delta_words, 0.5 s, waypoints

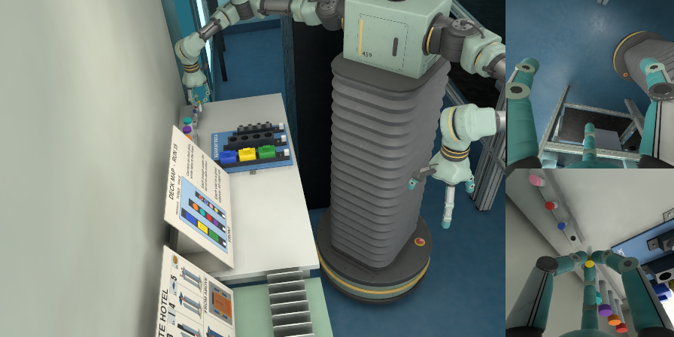R -330 1005 1527, -1 100 0, 56 0 -83, 9, tips 0 -12 146, 10 6 146, -12 7 146. L 389 865 777, 0 100 0, -76 0 65, 142, tips 0 82 147, 71 -41 147, -71 -41 147. Base. Camera 1136, -7 67 74, 99 11 0

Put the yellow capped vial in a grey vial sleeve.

R right 194 up 1 near 60 ccw 1 tipright 1 close 9t500505498i493496497m506496497 L right 0 tipaway 0 B500500500
